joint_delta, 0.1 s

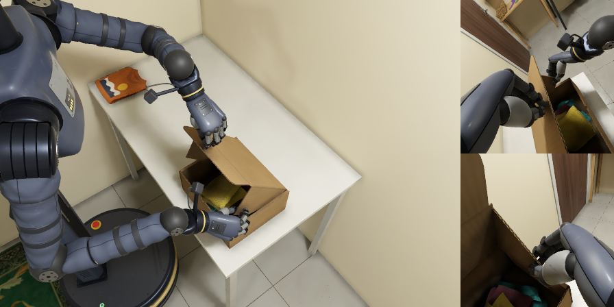R joints -17 15 3 115 8 -37 73, 510 -265 967, 58 53 -62, 67 -74 0, 0, tips 15 37 124, 21 54 125, 4 50 124, -13 61 121, -28 50 109. L joints 61 8 -64 107 52 -81 19, 448 -126 1142, 1 1 -100, -43 91 0, 0, tips 15 -44 124, 21 -54 125, 4 -50 125, -12 -51 121, -27 -53 110. Torso joints 863. Base. Camera 347 -730 1933, 16 56 -81, 96 -27 0

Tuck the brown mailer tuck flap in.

R500501499501501500500499t500507498i500493497m500500500r500500500l500501500 L497497487510480498509500t500496499i500502499m500501500r500500500l500500500 B500500500
